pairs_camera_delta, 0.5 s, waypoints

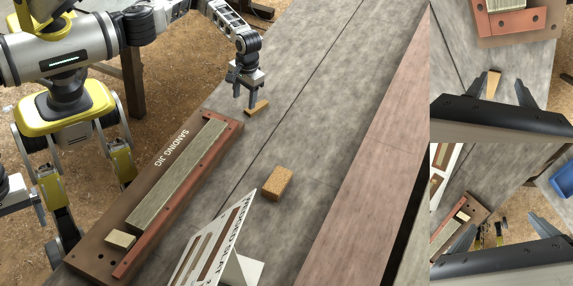R -389 169 941, -1 71 71, -87 34 -35, 110. L 91 -136 1537, -2 71 71, -65 -55 53, 60. Base. Camera 1848, 1 -71 -71

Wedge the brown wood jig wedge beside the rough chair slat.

R: position x=+0 y=+0 z=+0 | L: position x=+6 y=+7 z=+4 rotation rx=-0.1 ry=+0.2 rz=-0.1 | base forward=+0 left=+0 turn_left=+0.0
